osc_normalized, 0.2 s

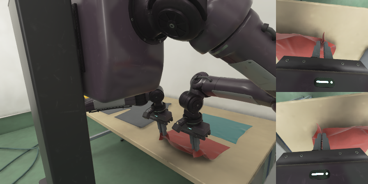R 355 -86 65, 21 0 -98, 0 100 0, 2. L 360 93 63, 20 0 -98, 0 100 0, 9. Base. Camera -191 -405 455, 61 75 -24, 77 -64 -5

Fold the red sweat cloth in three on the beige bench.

[0.089, -0.004, 0.026, 0.013, 0.112, 0.003, 0.97, 0.085, 0.004, 0.029, 0.004, 0.102, 0.000, 0.92, 0.000, 0.000, 0.000]
